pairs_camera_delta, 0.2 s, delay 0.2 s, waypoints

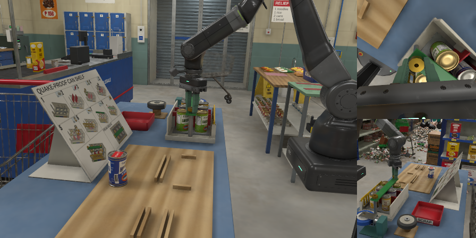R 51 -42 1099, -3 96 29, -60 -25 76, 29. Base. Camera 419, 4 -96 -29

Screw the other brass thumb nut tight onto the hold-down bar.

position x=+0 y=+0 z=+0 rotation rx=-1.7 ry=+50.0 rz=+15.4 grip=-29 | base forward=+0 left=+0 turn_left=+0.0
